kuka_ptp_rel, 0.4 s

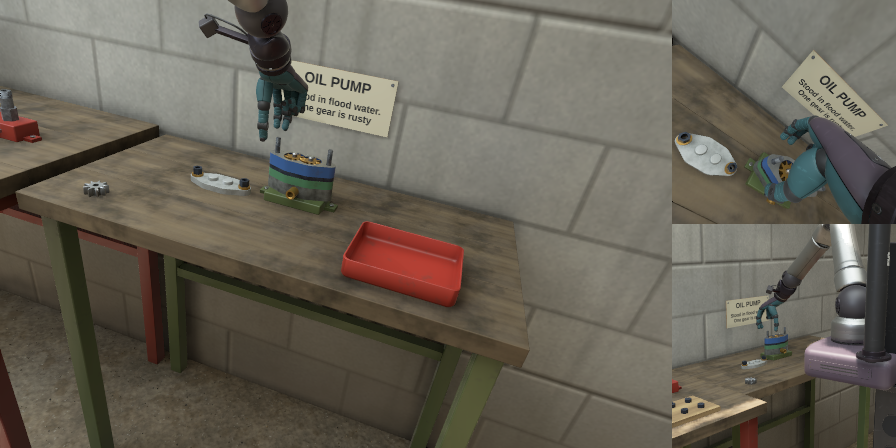R joints 51 43 21 89 14 18 -45, 576 -297 142, 0 0 -100, 99 -13 0, 71, tips 15 4 125, 23 89 125, 6 90 125, -10 40 66, -21 39 59. Torso joints 698. Base. Camera -213 -498 389, 88 6 -47, 14 -98 14

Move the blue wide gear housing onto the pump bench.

PTP_REL {A1 2.60, A2 3.12, A3 0.62, A4 -5.64, A5 -0.68, A6 4.05, A7 -2.69}
GRIP(70.9)
